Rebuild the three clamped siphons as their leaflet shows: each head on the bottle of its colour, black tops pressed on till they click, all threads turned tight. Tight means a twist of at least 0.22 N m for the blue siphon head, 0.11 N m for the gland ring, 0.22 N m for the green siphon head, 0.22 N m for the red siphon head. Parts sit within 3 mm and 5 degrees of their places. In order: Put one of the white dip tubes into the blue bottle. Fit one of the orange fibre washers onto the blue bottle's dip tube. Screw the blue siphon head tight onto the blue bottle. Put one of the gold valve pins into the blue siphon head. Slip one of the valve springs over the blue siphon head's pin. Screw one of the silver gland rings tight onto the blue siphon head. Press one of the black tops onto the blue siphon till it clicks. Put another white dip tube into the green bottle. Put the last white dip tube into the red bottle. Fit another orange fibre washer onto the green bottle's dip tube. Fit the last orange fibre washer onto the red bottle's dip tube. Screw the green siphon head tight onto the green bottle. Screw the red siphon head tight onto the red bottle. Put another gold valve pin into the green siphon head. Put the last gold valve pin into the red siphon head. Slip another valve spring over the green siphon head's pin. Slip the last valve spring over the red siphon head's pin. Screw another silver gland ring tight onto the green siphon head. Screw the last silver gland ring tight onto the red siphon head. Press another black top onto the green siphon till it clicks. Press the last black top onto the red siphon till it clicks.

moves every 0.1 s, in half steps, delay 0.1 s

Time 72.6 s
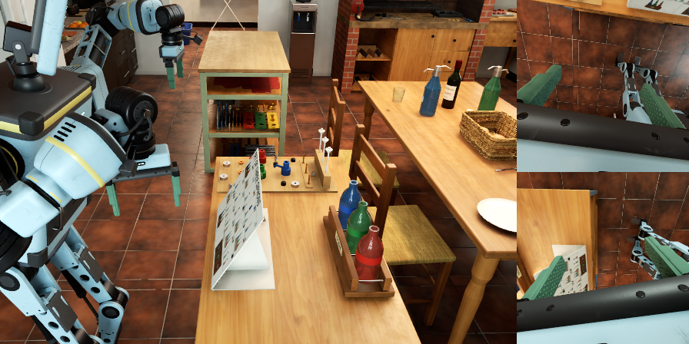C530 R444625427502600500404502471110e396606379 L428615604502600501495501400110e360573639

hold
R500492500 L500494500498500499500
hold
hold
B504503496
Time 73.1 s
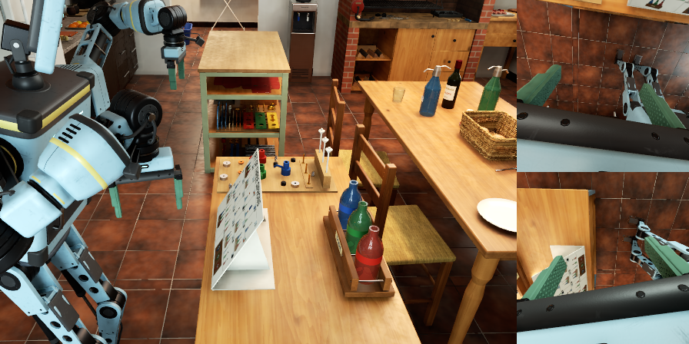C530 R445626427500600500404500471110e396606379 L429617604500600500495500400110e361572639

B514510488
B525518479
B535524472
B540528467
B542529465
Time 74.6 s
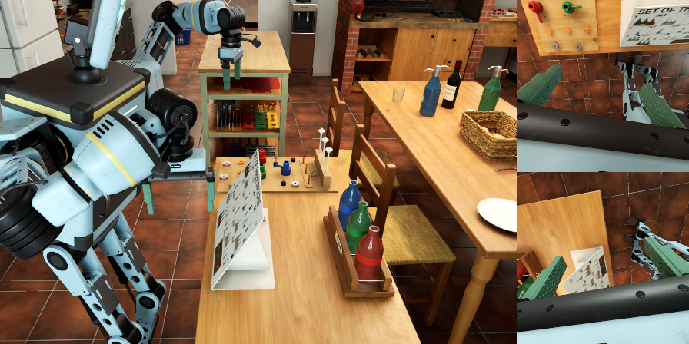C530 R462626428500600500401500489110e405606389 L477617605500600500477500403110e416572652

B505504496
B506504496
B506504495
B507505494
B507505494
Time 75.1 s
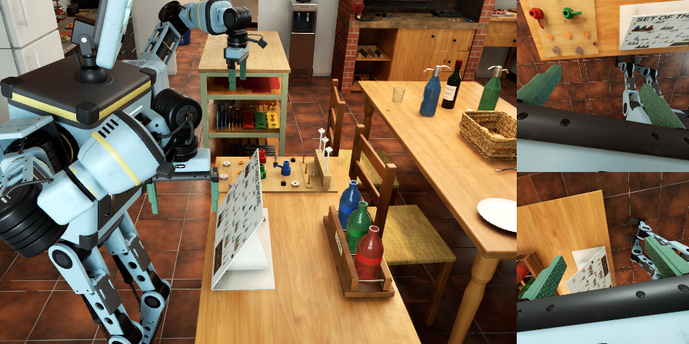C530 R464626428500600500400500491110e406606391 L483617604500600500475500403110e423572652

B508506494
B508506493
B508506493
B508506493
B509506493
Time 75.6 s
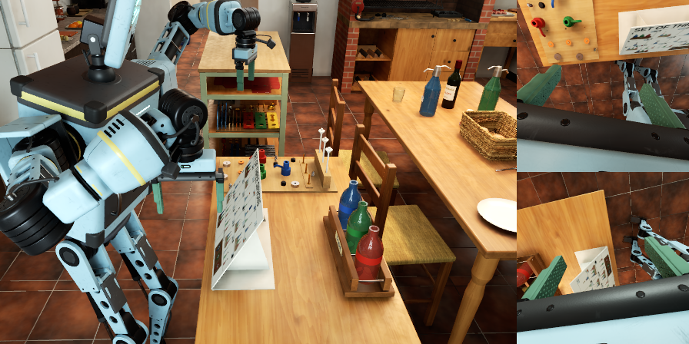C530 R466626428500600500400500493110e408606392 L490617604500600500473500404110e432572653

B509506492
B508506492
B508506493
B508506493
B508506493
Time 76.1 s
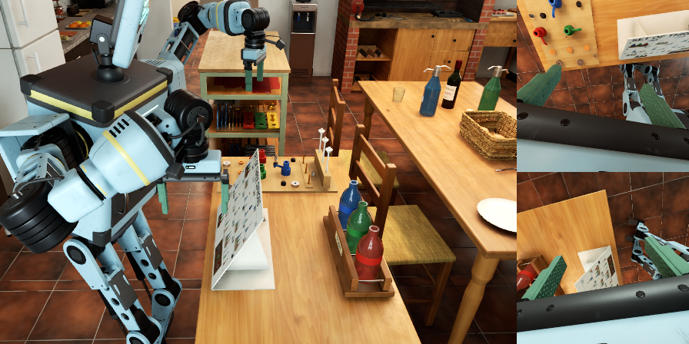C530 R469626428500600500400500496110e409606393 L497617603500600500470500405110e439572654

B508506494
B507506494
B507505494
B506504495
B505504496
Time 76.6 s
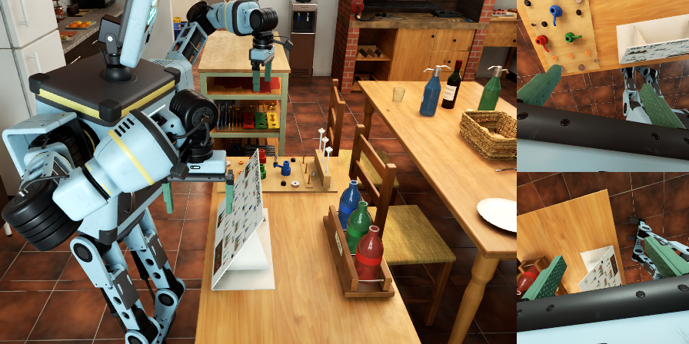C530 R471626427500600500400500498110e411606395 L504617602500600500468500405110e448572654

B505503496
B504503496
B503503497
B502502498
B502501499
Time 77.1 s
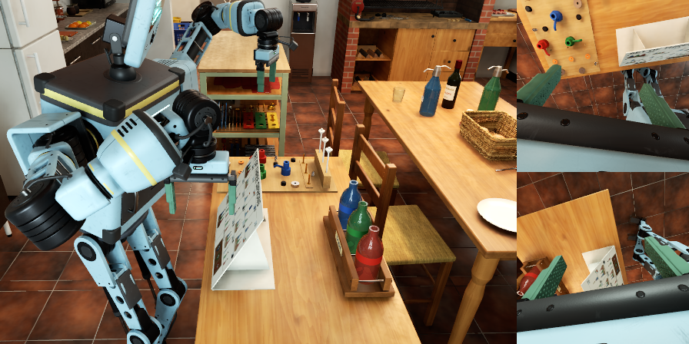C530 R472626427500600500400500500110e412606395 L507617601500600500467500406110e451572655

hold
hold
hold
B501501499
hold
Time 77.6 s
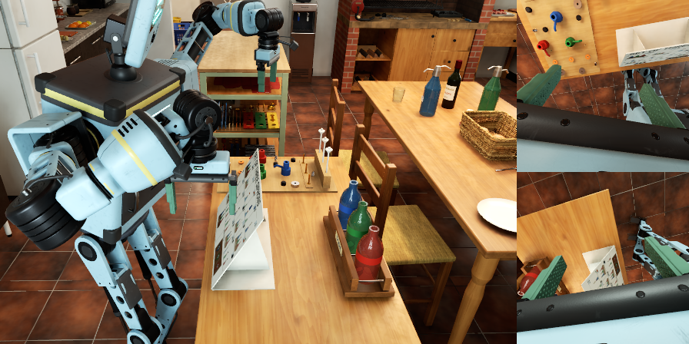C530 R472626427500600500400500500110e412606395 L507617601500600500467500406110e452572655

B502501498
B503502498
B503502498
B503502498
B503502497
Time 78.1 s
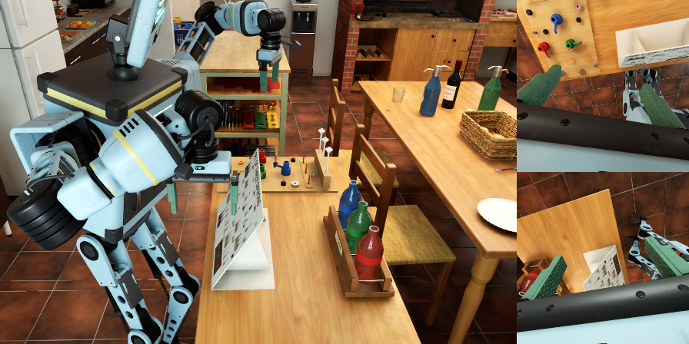C530 R473626427500600500400500500110e412606396 L509617601500600500466500406110e454572655

B503503497
B503503497
B504503497
B504503496
B504503496
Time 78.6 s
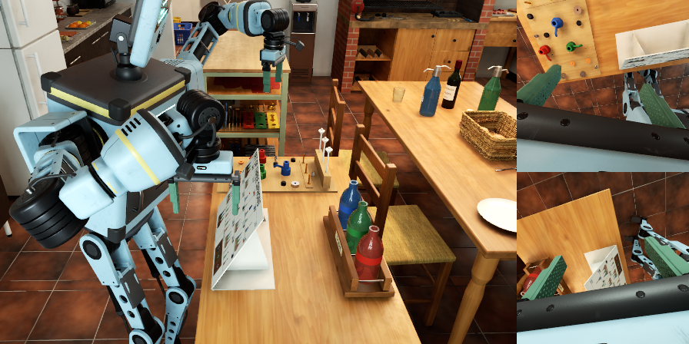C530 R474626427500600500400500502110e413606396 L512617601500600500465500406110e458572655

B504503496
B505503497
B505503497
B499500500
hold
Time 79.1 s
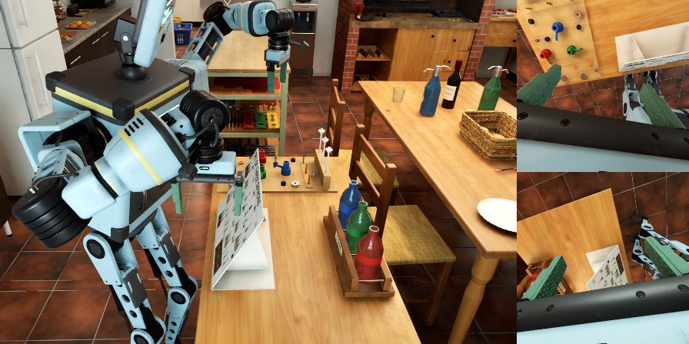C530 R476626427500600500400500503110e414606397 L516617600500600500464500407110e462572655

hold
hold
hold
hold
hold
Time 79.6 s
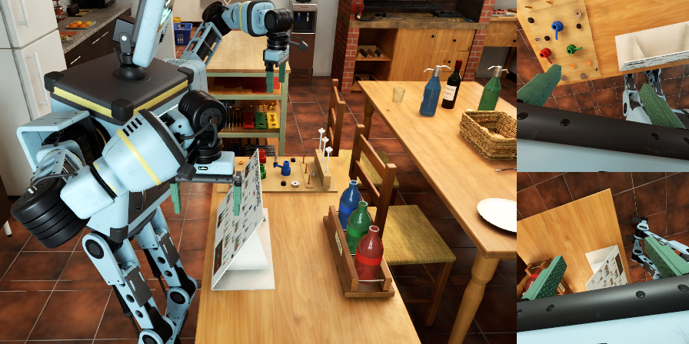C530 R475627427500600500400500503110e413606397 L515617600500600500464500407110e461572655

hold
hold
hold
hold
hold
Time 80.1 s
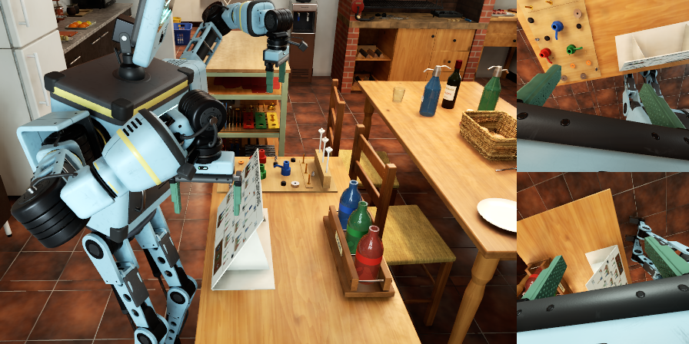C530 R475626427500600500400500503110e413606397 L515617600500600500464500407110e461572655

hold
hold
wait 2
B499499501
B497498503
B496497504
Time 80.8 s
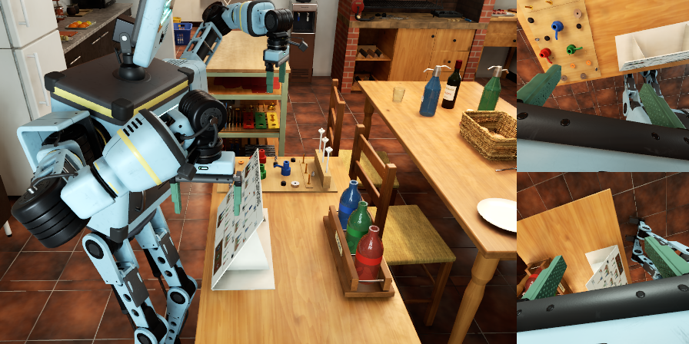C530 R475626427500600500400500502110e413606397 L515617600500600500464500407110e461572655

B496497503
B501500499
L504500502
L517500511498496498500
L524498522494492496500
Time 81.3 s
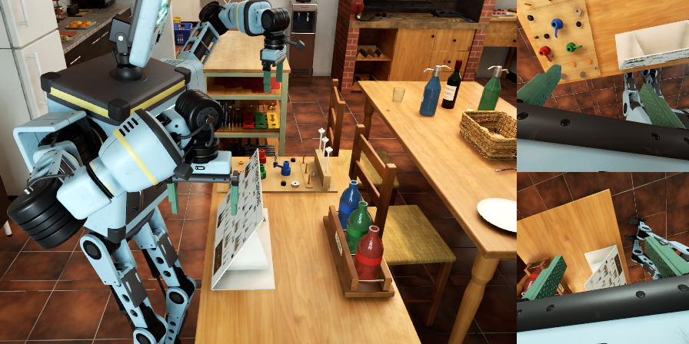C530 R474626427501600500400501502110e413606396 L513616600500600500464500407110e459572655

L527490534491488491500
L536490549491484489500e488524521
L549494562489478487500e486530525
L558500575487476487500e488542529
L561506587487472487500e492550529
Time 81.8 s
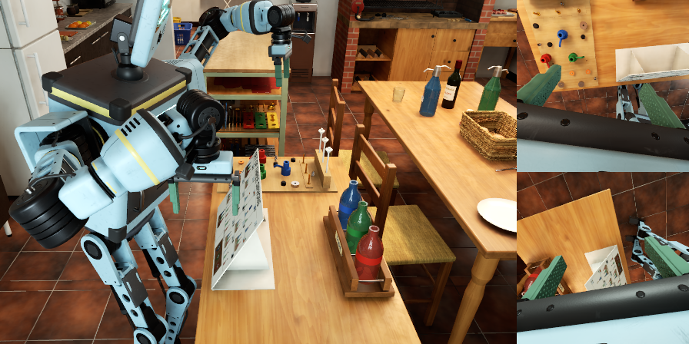C530 R474626427500600500400500502110e413606396 L522615611509599493477495403110e457579660

L560514599487470487500e494558530
L560524607487470487500
L559538611487468489500
L559554609489468493500e513570517
L558568605492470495500e519572512
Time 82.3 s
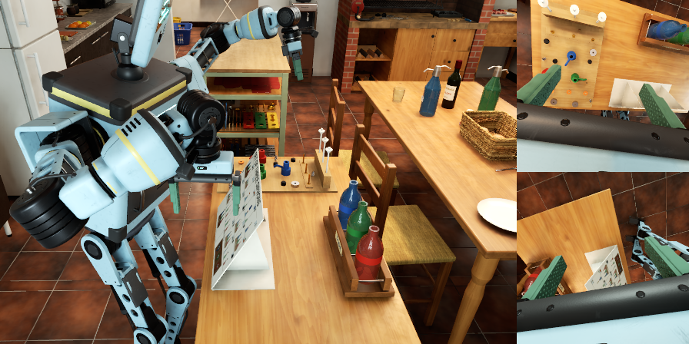C530 R474626427500600500400500502110e413606396 L538620639523596484503483402110e456595667

L555582595494472500500e528570504
L551588584496474502500e536568497
Re504504500 L548596572500476504500e541564489
L548592556504480506500
L545582544507484507500
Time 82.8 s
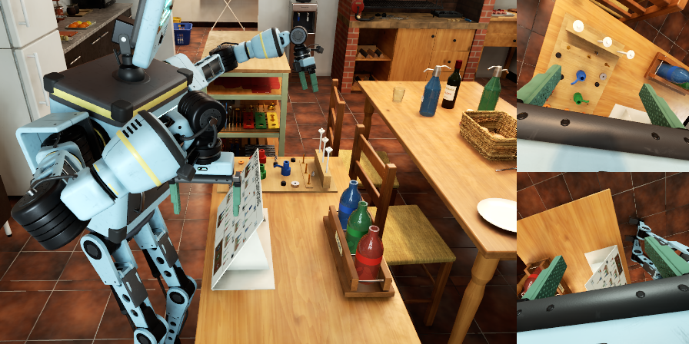C530 R474627427500600500400500502110e414607396 L552643664527595484528477407110e464614668

L540586531509486511500e546536474
L538570523511490509500
L535554517513492507500
L529548510513494509500e543516469
L528536506513496507500e538506471
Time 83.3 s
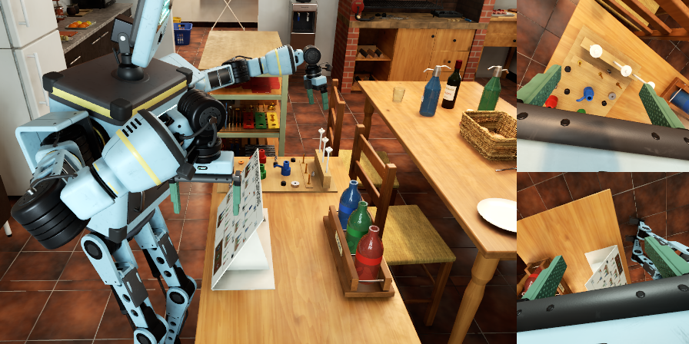C530 R475626427500600500400500502110e413606396 L563663672520598494540487409110e478624660

L526522506514496505500e532504473
L520516504512498503500e526502480
L516512503508500503500e522500482
L510504503506500502500
L504502500
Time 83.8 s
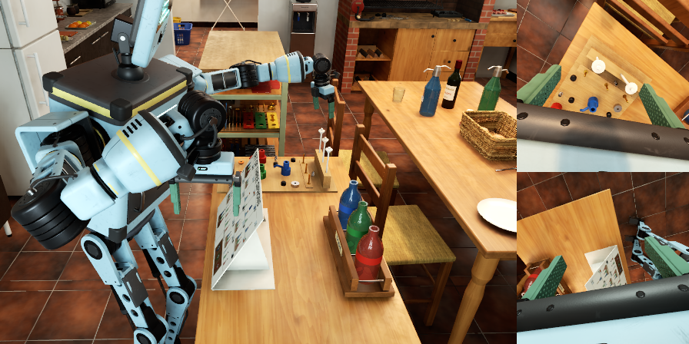C530 R475627427500600500400500502110e413606396 L569670674515599505543498410110e486625654

L502502500502498500500
hold
hold
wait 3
L498500502
hold
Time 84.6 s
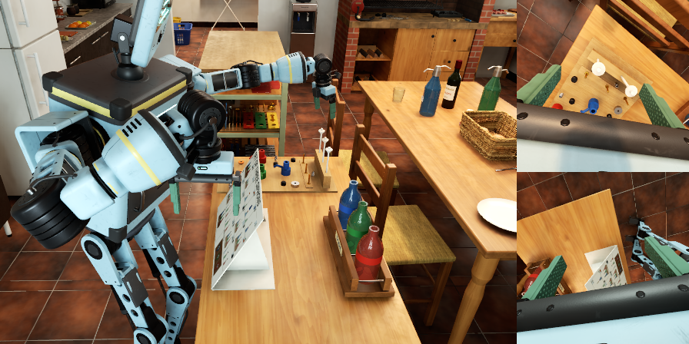C530 R474626427500600500400500502110e413606396 L569670674514599507544500410110e487625653

hold
hold
L498524500500500500460
L496546502500500500460
L494558502500500502460
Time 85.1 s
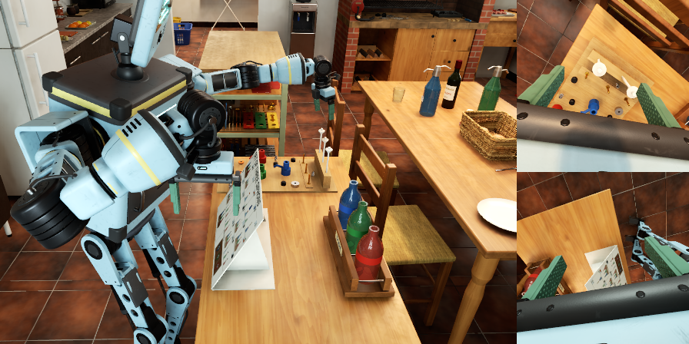C530 R474626427500600500400500502110e413606396 L569673674514599507543500410095e487625653

L496558502500500500460
L496554500500500500460
L498546500500500500462
L500536500
L500526500
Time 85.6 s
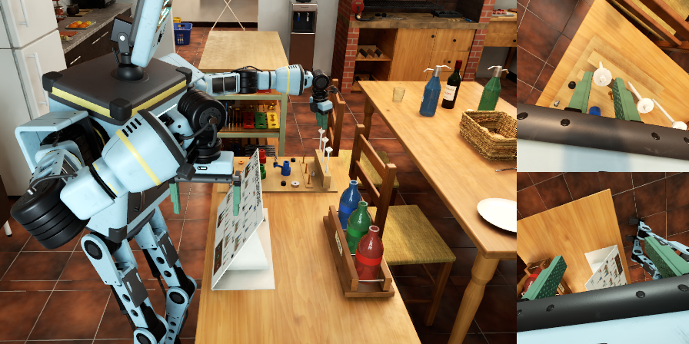C530 R474626427500600500400500502110e413606396 L568687674514599507543500410023e485630654

L498514500
hold
L500502500
L502502500500500500480
hold
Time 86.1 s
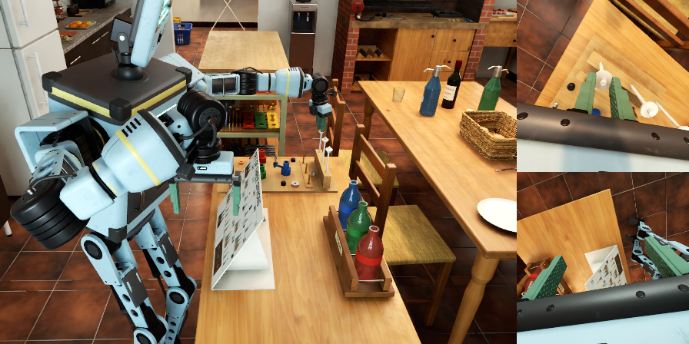C530 R474626427500600500400500502110e413606396 L568690674514599507543500410021e485631653

L500502500
hold
hold
hold
L500478500
L500454500
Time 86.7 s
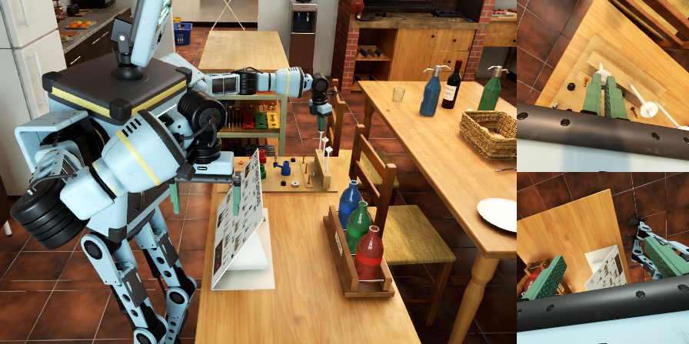C530 R475627427500600500400500502110e413606396 L568688674514599507543500410007e485631654

L500436500
L500432500
L502426500500502500500
L502418498500504500500
L501408488502510500500
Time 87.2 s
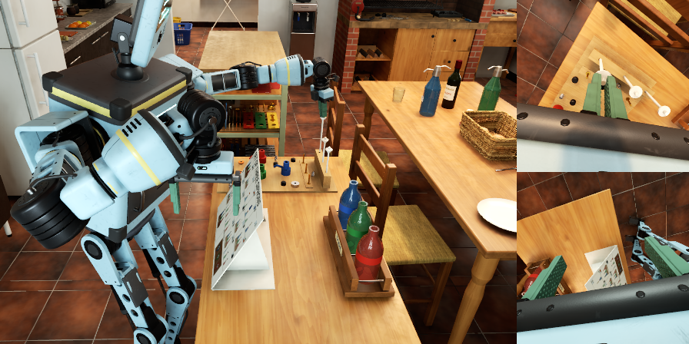C530 R474626427500600500400500502110e413606396 L568671674514599507543500409007e485626654

L502400478502514500500
L503402466500516500500e517466487
L504406454500516500500e521468484
L507412440500518500500e522470480
L506422428500516500500
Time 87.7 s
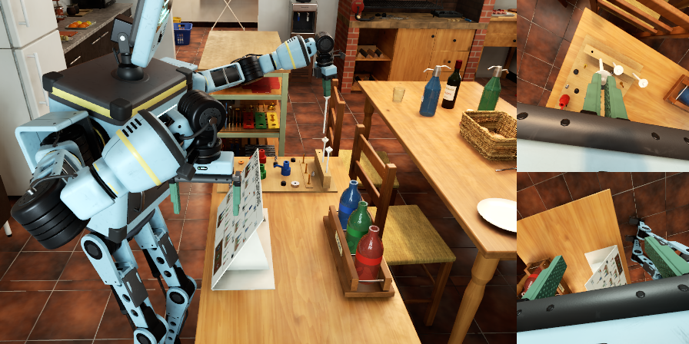C530 R474626427500600500400500502110e413606396 L569645665515599504530500405007e489619651

L507432418502516500500
L507442412502516500500
L509452408500516502500
L510458402498518502500
L508466398500518500500
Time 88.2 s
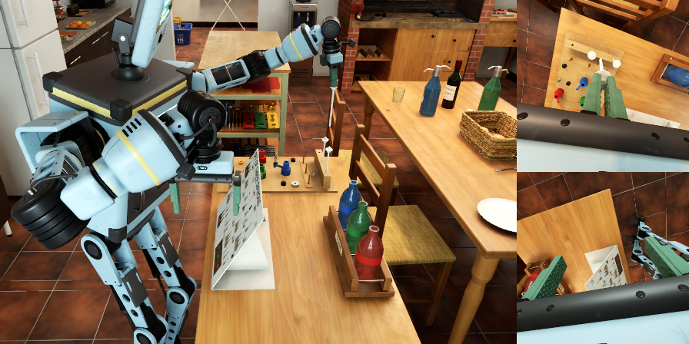C530 R474626427500600500400500502110e414606396 L571629642515599503514500401007e496613644

L508474396500516500500e521482466
L508480396500516500500e521480464
L508484396498518500500e523482460
L511492393498518500500e521480460
L511496393500516500500e517474459
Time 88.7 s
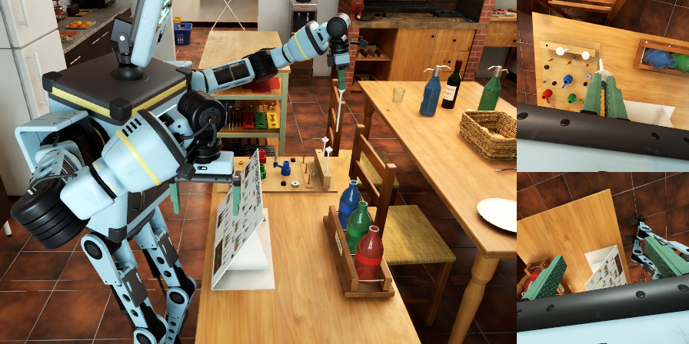C530 R474626427500600500400500502110e413606396 L574623613516599500498500400007e502609633

L509498394500516500500e520478453
L509500394498518500500
L511508395498516500500
L511512395500516500500
L509516394500518500500
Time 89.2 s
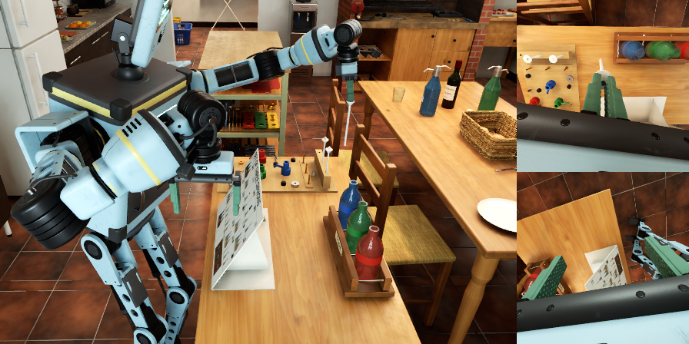C530 R474626427500600500400500502110e413606396 L577624581515599497481500402007e509605615

L508518396500518500500
L510524400500516500500
L508530406500514500500
L506532428500510500500
L506530456
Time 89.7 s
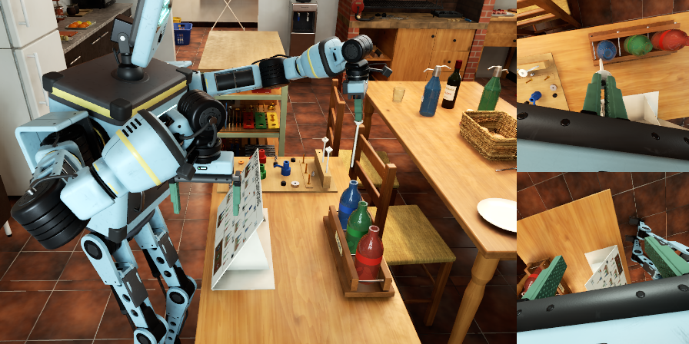C530 R474626427500600500400500502110e413606396 L579630557514599495468500405007e512605600

L503518482
hold
hold
hold
L502510498e500498504
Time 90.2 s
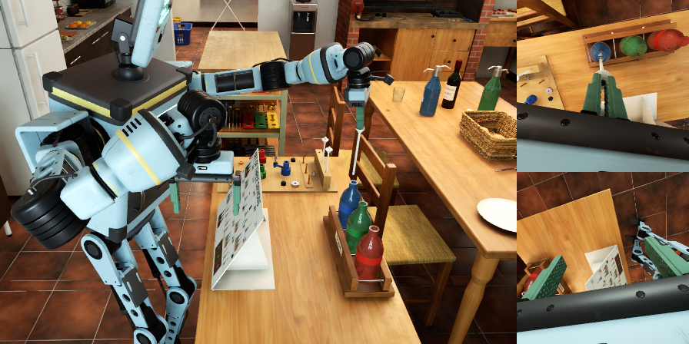C530 R474626427500600500400500502110e413606396 L580633554514599495467500405007e513607596

L506520498
L506524500
L504524498
L502524498
L500526500
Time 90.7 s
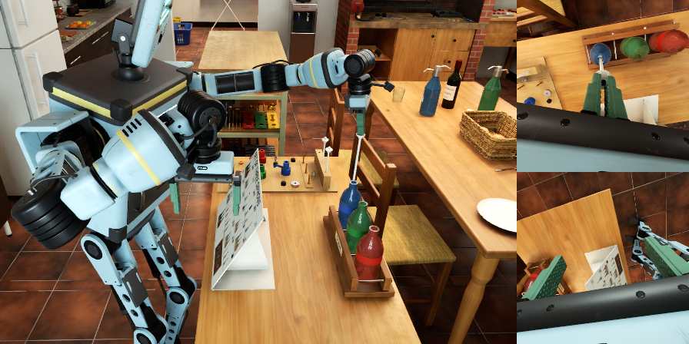C530 R474626427500600500400500502110e413606396 L581639553514599495467500406007e513610597

L500532500
L500544500
L502564500
L500582500
L500590500498502500500
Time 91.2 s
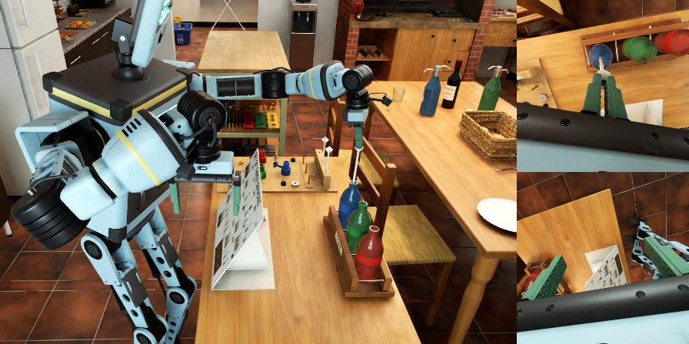C530 R474626427500600500400500502110e413606396 L581652553514599496467500405007e514615599

L500588500
L500588500e495538512
L500582498
L500564500
L500548500
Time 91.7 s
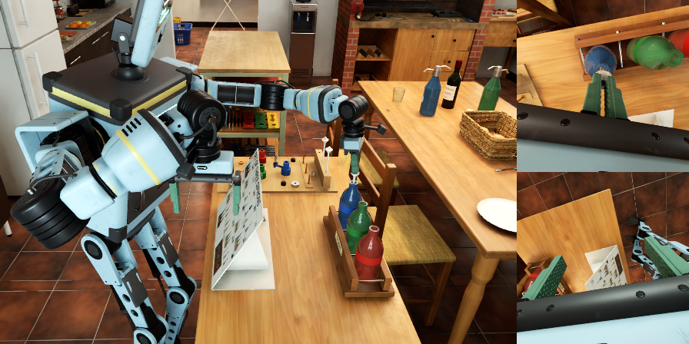C530 R474626427500600500400500502110e413606396 L581675553514599495467500406007e513627603

L500530500
L500522500
L500512500
hold
hold
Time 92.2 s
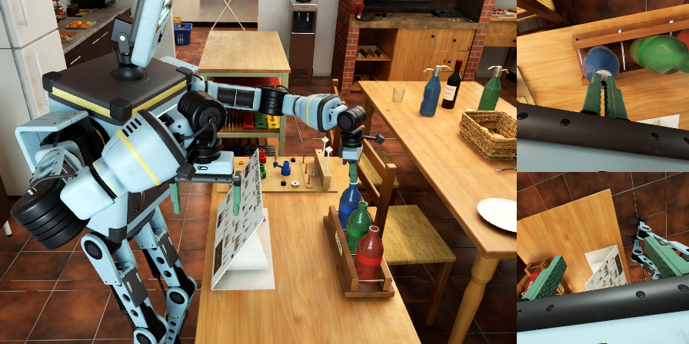C530 R475626427500600500400500502110e413606396 L581681554515599495467500406007e512631603

hold
L500500500500500500512
hold
hold
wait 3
L496484506
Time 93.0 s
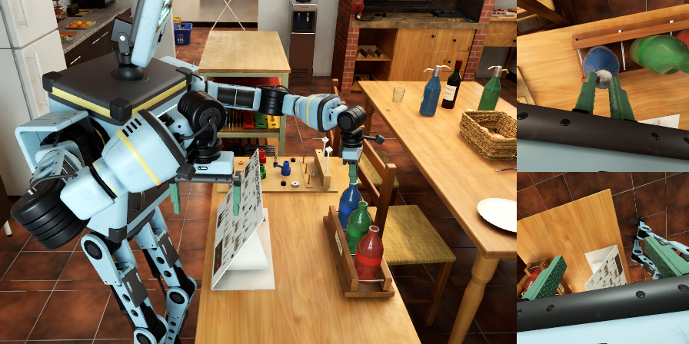C530 R474626427500600500400500502110e413606396 L581681554515599495467500406019e512631603

L487470515500498500500
L469474538500492502500
L449490560500486502519
L436502577502480502500e470504600
L429504583502476504500e464500601
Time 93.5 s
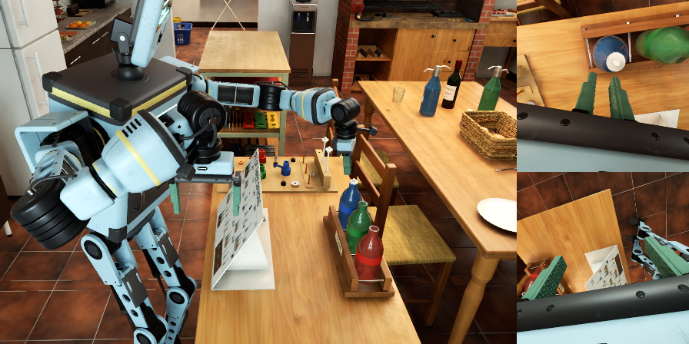C530 R474626427500600500400500502110e413606396 L575677561515599496472500404025e510631614

L427508584500474506500e456502597
L427512584500474506500e450502592
L429510583500474504500e445494588
L427516582500474504500
L429516583500476504500
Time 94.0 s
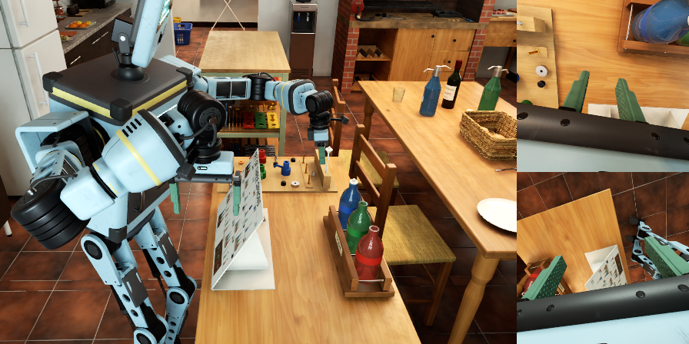C530 R474626427500600500400500502110e413606396 L556678583513599499495500400038e497631640

L429518583500476506500
L429518581500476506500
L431518581500476504500
L429520581500474504500
L429522581500474506500
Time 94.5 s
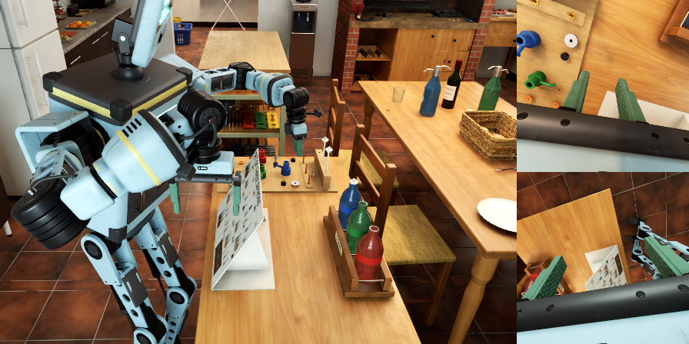C530 R475626427500600500400500502110e413606396 L534683608510600502520500402038e474624663

L429524581498476506500
L431524581498476504500
L431526579500476504500
L431528579500474504500e420458522
L431530579498474504500e422462516
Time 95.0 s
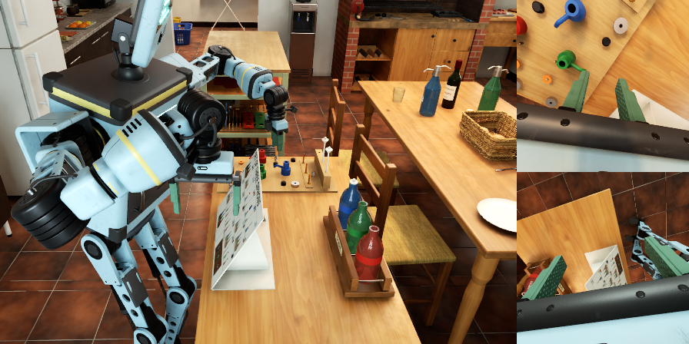C530 R474626427500600500400500502110e413606396 L517689627506600503540500409038e456613671

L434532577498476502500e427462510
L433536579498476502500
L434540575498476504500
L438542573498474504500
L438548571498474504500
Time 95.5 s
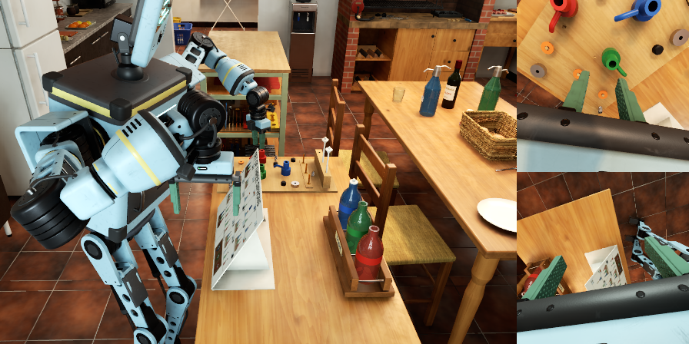C530 R474626427500600500400500502110e413606396 L496700651503600502563500422038e435601673

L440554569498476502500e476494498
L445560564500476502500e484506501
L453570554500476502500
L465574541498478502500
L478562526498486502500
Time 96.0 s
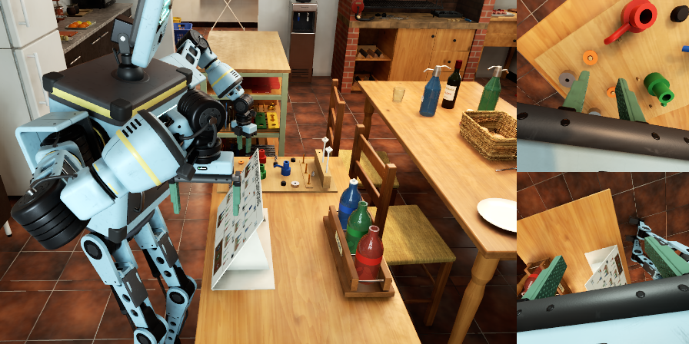C530 R474626427500600500400500502110e413606396 L482716668501600500579500438038e434603674

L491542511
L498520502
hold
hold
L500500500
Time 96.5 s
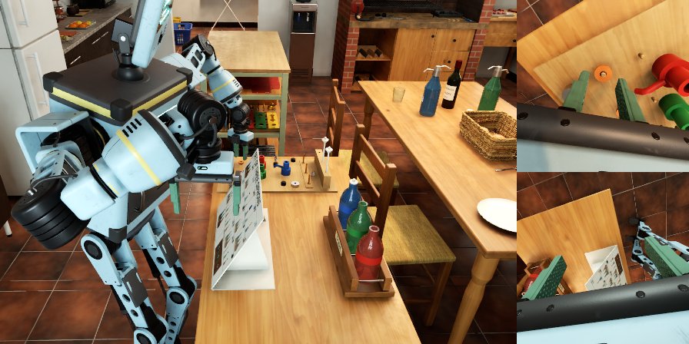C530 R474626427500600500400500502110e413606396 L479724670500600500581500442038e437606674

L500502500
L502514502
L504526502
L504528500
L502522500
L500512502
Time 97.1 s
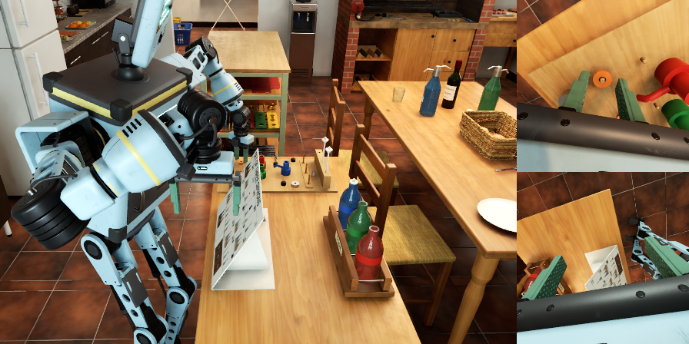C530 R475626427500600500400500502110e414606396 L480729670500600500581500442038e441609674

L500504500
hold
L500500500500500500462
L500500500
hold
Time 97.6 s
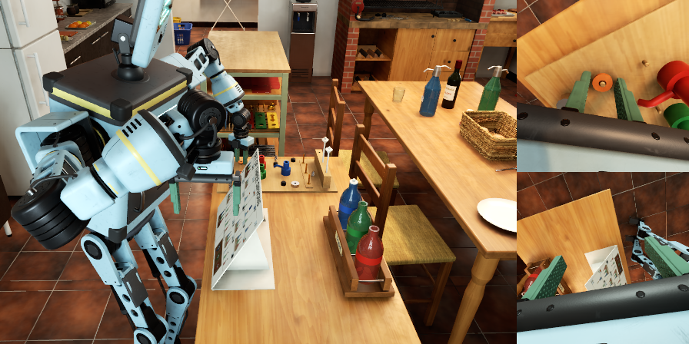C530 R474626427500600500400500502110e413606396 L480730670500600500581500442027e442609674

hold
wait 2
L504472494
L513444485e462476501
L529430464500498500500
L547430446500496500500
